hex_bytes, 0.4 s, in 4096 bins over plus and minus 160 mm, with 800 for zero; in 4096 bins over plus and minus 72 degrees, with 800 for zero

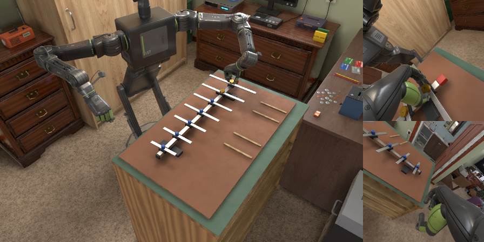R -369 913 953, 0 100 0, 76 0 -66, 15, tips 18 26 107, 17 68 107, 6 43 74, -10 40 66, -21 39 60. L 261 978 1322, 0 100 -1, 64 -1 -76, 20, tips 14 -29 124, 24 -65 125, 6 -64 125, -11 -43 56, -22 -41 51. Base. Camera 1926, -2 70 72, 100 3 0

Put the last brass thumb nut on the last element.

8048047FF800800800D758008008008008008008008008008008008008008008008097F78037E98013DCA897FC89C81180778A80880178280C80380A8157FB80081A800800800
